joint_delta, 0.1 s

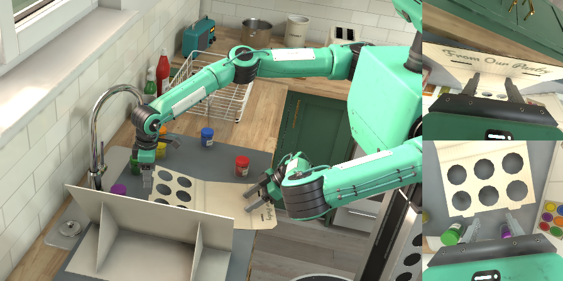R joints 88 8 -111 40 -72 76 -139, 782 -116 115, -4 2 -100, 20 98 1, 60. L joints 78 7 -121 115 23 -83 116, 464 -54 41, 66 -13 -74, 20 98 0, 59. Torso joints 779. Base. Camera 934 1099 1071, -23 -81 -55, -97 21 9

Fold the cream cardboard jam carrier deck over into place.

R500498501496501502497500 L496501497492502509498501 B500500500
